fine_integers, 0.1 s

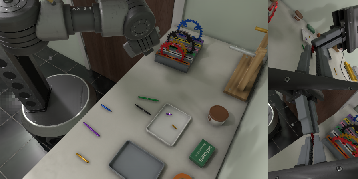R 584 -332 139, 6 72 -69, 85 32 42, 5. L 575 -300 133, 41 -89 -18, -68 -43 59, 13. Camera 527 -906 594, 3 63 -78, 100 -8 -3
58421,-33192,13899,-13101,-22593,-10213,483,57470,-30016,13337,18019,-4550,9773,1306

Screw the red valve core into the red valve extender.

58423,-33188,13894,-13100,-22593,-10215,0,57497,-30031,13361,17900,379,5904,1306
